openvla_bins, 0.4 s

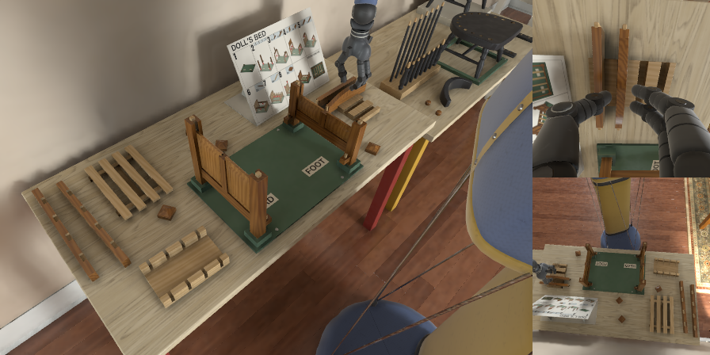R 317 -366 1399, -1 66 75, 67 56 -49, 31, tips 0 -28 177, 15 26 178, -15 26 178. Base. Camera 1694, 2 -64 -77

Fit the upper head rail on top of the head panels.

129 129 130 129 128 128 52 128 128 128 128 128 128 128 128 128 128 128 128
